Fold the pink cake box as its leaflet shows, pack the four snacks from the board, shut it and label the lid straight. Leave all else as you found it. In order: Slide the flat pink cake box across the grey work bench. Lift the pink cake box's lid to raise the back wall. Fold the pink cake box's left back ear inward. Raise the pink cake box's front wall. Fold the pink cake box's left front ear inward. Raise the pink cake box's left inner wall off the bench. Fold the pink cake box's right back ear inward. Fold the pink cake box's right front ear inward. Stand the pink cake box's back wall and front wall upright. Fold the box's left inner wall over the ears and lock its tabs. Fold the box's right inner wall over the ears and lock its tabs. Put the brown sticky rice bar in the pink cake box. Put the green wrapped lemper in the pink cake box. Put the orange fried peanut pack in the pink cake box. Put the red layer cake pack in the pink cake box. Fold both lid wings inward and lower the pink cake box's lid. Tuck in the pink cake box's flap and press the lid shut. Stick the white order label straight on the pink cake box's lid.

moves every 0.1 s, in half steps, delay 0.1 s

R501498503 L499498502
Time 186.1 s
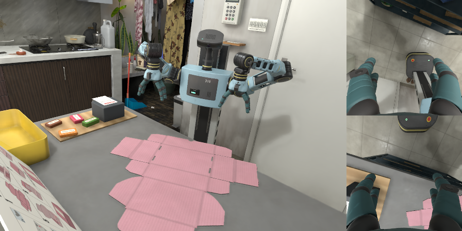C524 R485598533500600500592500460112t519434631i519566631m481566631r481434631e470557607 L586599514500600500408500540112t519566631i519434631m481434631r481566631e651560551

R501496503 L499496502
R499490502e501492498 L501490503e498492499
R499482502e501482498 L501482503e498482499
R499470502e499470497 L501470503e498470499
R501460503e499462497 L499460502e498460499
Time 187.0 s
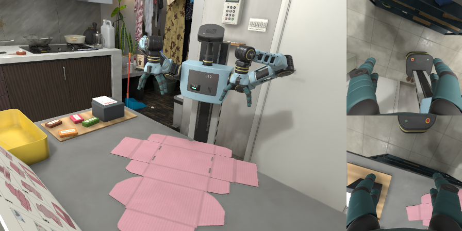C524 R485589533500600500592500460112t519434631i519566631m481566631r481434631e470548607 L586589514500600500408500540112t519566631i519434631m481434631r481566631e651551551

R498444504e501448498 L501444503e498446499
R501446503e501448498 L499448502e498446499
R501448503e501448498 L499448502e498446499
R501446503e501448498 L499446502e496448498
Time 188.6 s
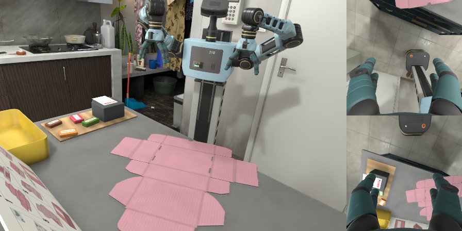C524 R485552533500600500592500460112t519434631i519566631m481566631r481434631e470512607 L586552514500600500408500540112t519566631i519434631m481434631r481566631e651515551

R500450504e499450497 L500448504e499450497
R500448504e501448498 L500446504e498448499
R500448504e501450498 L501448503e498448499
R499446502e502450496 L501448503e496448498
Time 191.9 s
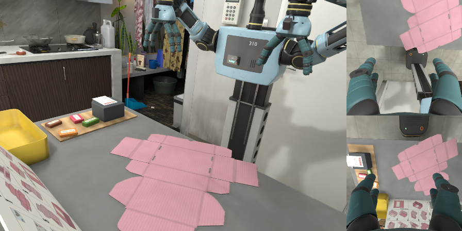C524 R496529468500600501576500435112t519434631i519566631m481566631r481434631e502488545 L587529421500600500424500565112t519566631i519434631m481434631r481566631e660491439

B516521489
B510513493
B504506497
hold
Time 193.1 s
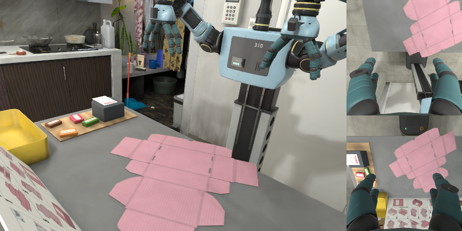C524 R496529461500600500574500433112t519434631i519566631m481566631r481434631e505488536 L585529410500600500426500567112t519566631i519434631m481434631r481566631e659491425

hold
hold
R494524493495500502500t500511500i500490500m500490500r500510500 L496512503496520500500t500489500i500511500m500511500r500489500
R486550482489500504500t500512500i500488500m500488500r500512500 L491528505492542503500t500488500i500512500m500512500r500488500
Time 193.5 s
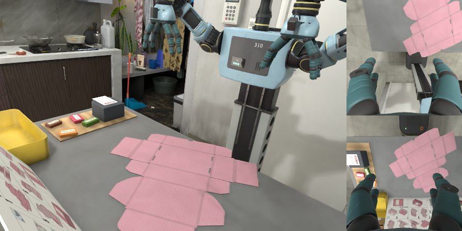C524 R496529461500600500574500433112t519434631i519566631m481566631r481434631e505488536 L585529411500600500426500567112t519566631i519434631m481434631r481566631e659491425

R478582472485498508500t500511500i500489500m500489500r500511500 L485548504488566503500t500489500i500511500m500511500r500489500
R470600464482498509500t500510499i500490499m500490499r500510499e478532501 L480560504485580504500t500489499i500511499m500511499r500489499
R468610461480498510500t500511500i500489500m500489500r500511500e477536498 L479566503484588506500t500489500i500511500m500511500r500489500
R468612459478498510500t500511500i500489500m500489500r500511500e478538496 L479568503484592506500t500489500i500511500m500511500r500489500
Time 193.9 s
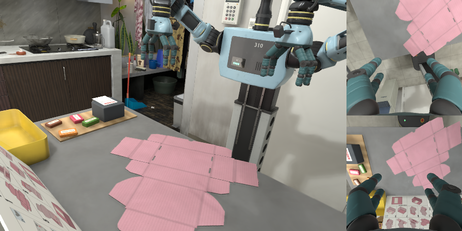C524 R492541456496600493574498433089t519448631i519553631m481553631r481447631e501492536 L583536411498600494451504587089t519552631i519447631m481447631r481553631e659494423

R468614459478498510500t500512500i500489500m500489500r500511500e477544493 L479568503483592508500t500488500i500512500m500512500r500488500
R468614459477498511500t500511500i500489500m500489500r500511500e479544488 L479568503482592505500t500488500i500511500m500511500r500489500
R468614459477498511500t500512500i500489500m500489500r500511500e483546485 L479570503480592504500t500488500i500511500m500511500r500489500
R468614461477500511500t500505500i500489500m500489500r500511500e484550482 L479572503479592501500t500495500i500511500m500511500r500489500
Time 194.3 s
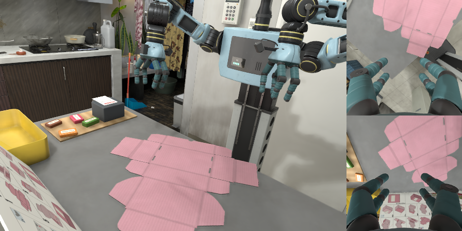C524 R487560448491598481575494435061t519463631i519540631m481540631r481460631e498499535 L579548411490599488504513599060t519537631i519461631m481461631r481539631e661500420

R468614459477498511500t500505500i500495500m500495500r500505500e487554476 L479574503478590501500t500495500i500505500m500505500r500495500
R468614459477498511500t500503500i500495500m500495500r500505500e486564478 L479578503476590500500i500505500m500505500r500495500
R468614459477498511500t500505499i500495499m500495499r500505499e488572474 L479582503474590499500t500493498i500508498m500508498r500492498
R468614459477498511500t500511497i500484496m500484496r500516496 L479584501470590497500t500499500i500502500m500502500r500498500
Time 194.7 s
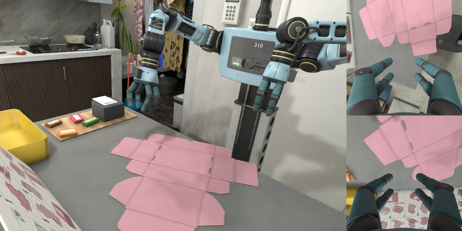C524 R481580441485594469576491436045t519470631i519531631m481531631r481469631e495508532 L575561410481597483554525580044t519529631i519469631m481469631r481531631e662505418

R468614459478498510500t500504499i500494499m500494499r500506499 L478586501469588496500i500501500m500501500r500499500
R468614459478498510500t500497501i500502501m500502501r500498501e501592470 L479588501467588496500
R469616461480500510500 L477590502465586495500e486548482
R472618465482500509500i500505501m500505501r500495501 L479592501463586494500e483552483
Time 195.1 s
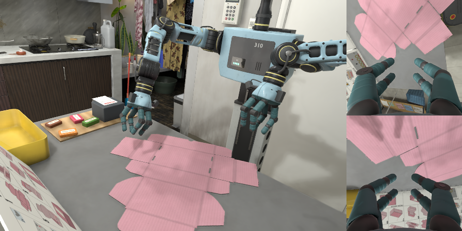C524 R475600433481589458578487438031t519476630i519523630m481523630r481477630e494521526 L570577410473594478587534536040t519528631i519472631m481472631r481528631e660510416

R482604476486500507500 L478594501461584493500e486562482
R491586487 L480596500460584495500
R497558496 L478596501459584494500e484558488
R502536501 L478596501459584494500
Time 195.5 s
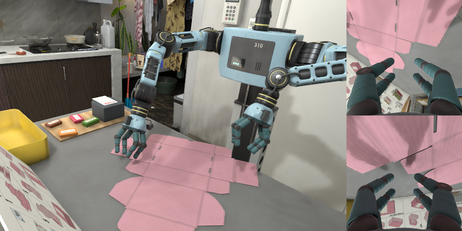C524 R471618427478584451578485440040t519472631i519528631m481528631r481472631e497535521 L566593410464590473593532481040t519528631i519472631m481472631r481528631e658519413

R501516503 L478604499460578495500e476558491
Re505510494 L481608498467570496500e475558493
R501508503 L487600494477546498500
L494582495489524499500
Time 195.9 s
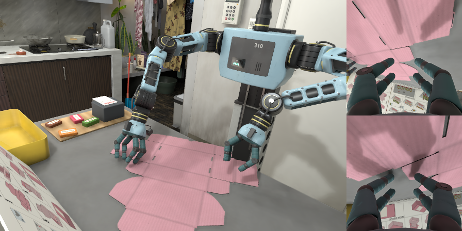C524 R471622427477583450579486440039t518473631i519528631m481528631r481472631e498539520 L562611410454585473573519434040t519528631i519472631m481472631r481528631e654529412

L499558497
L501536498
Rt501498501 L500518500
hold
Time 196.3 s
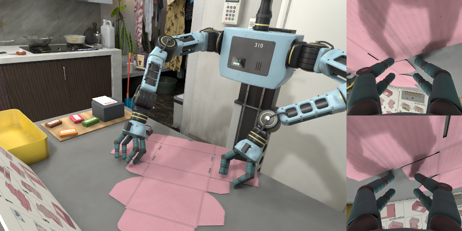C524 R471622427477584450579486440039t518473631i519528631m481528631r481472631e499538520 L561622409451583474565515426039t518528631i519472631m481472631r481528631e651535411

Rt502498501
hold
hold
R503504508 L499504502t502502501
R507500519t502497501 L500500504
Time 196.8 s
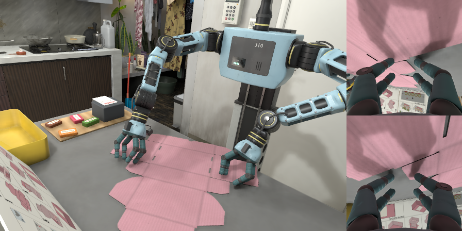C524 R471622427477583450579486440039t518473631i519528631m481528631r481472631e499539520 L561622409452584473566514426039t518527630i519472631m481472631r481528631e651535411

R515500544e472482540 L502500510
R524500571e461480565 L504500515t502502501
R531502590e456490585 L506500520
R535500596e459496591 L506502520
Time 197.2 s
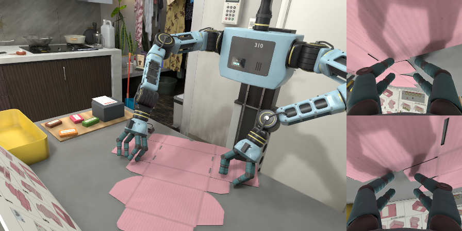C524 R473622432477583450579486440040t519472631i519528631m481528631r481472631e495536525 L561622410452584474565514426040t519528631i519472631m481472631r481528631e651535411

R536500592t500497500e467500584 L506502516
R537500586t500498500e475496577 L506502511
R536502574e483498565
R536502565t500499500e488498554 L504502506
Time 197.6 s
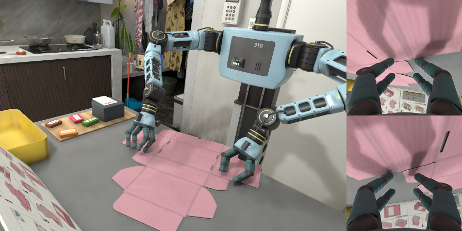C524 R479622448477583450579485440041t519471631i519528631m481528631r481472631e488535540 L562622413452583474565514426041t519529631i519472631m481472631r481528631e652535412

R541502568 Lt501500500
R547502575t499500500 L504502506t500499500
R555500581 L504502506
R557500582 L506502507
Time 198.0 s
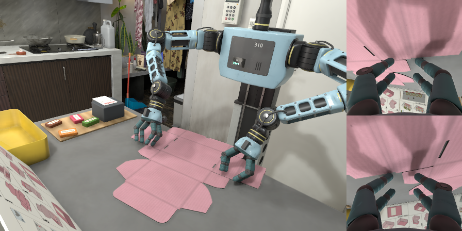C524 R485622460477583450579485440042t519470631i519528631m481528631r481472631e486534551 L562622413452583474565515426041t519529631i519472631m481472631r481528631e652535412

R556500575t500501499
R549500565 L505502504
R533500542
R517498521t500501500 L501498503
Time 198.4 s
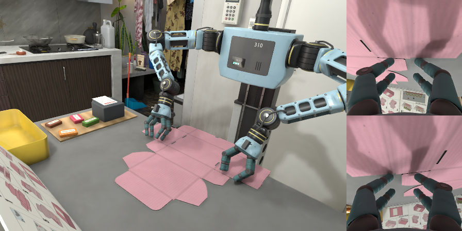C524 R495622473477583450578485440041t518471631i519528631m481528631r481472631e486536562 L563622414452583474565515426040t519528631i519472631m481472631r481528631e653535412

R505484504 L500484500
R500466500e499480502 L498468499
R499452497e498474508 L499454497
R500452500e498470508 L499452497
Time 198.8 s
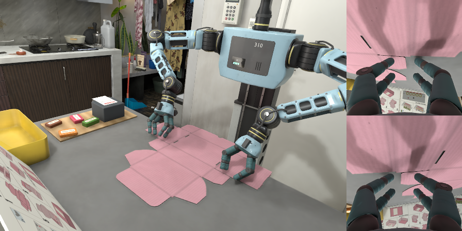C524 R496620475477583450578485440040t518472631i519528631m481528631r481472631e486535565 L563620414452584474566515426040t519528631i519472631m481472631r481528631e653535412

R500466500e499482506 L500464500t499500500
L500482500
hold
R500498500
